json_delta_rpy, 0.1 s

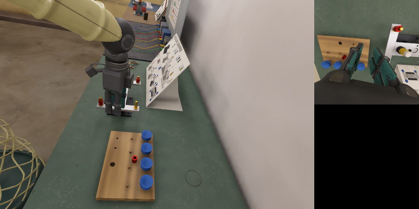R 744 -149 1015, -1 0 -100, 30 95 0, 29. Camera 762 -584 1390, 21 75 -62, 98 -13 17

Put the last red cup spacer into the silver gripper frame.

{"arm": {"position": {"x": 11.8, "y": -18.8, "z": -5.4}, "rotation": {"roll": -0.3, "pitch": 0.0, "yaw": 1.1}}}
